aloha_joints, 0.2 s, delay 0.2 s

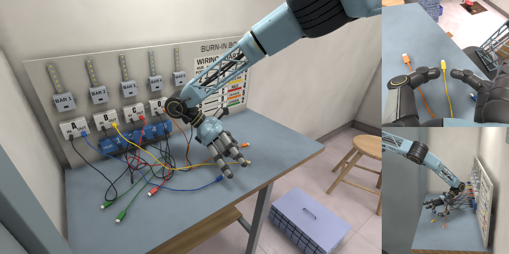R joints 6 100 51 66 99 -102 81, 647 87 53, -41 -67 -62, -90 42 14, 20, tips 0 -23 158, 30 125 157, 0 21 160, -30 124 157. Torso joints 773. Camera 146 393 505, 83 -22 -51, -27 -96 -3
[0.110, 1.751, 0.890, 1.146, 1.719, -1.774, 1.415, 0.13, 0.000, -0.023, 0.158, 0.030, 0.125, 0.157, 0.000, 0.021, 0.160, -0.030, 0.124, 0.157, 0.773]

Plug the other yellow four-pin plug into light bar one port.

[0.125, 1.772, 0.869, 1.153, 1.703, -1.746, 1.420, 0.14, 0.000, -0.023, 0.158, 0.030, 0.125, 0.156, 0.000, 0.021, 0.160, -0.030, 0.125, 0.157, 0.773]
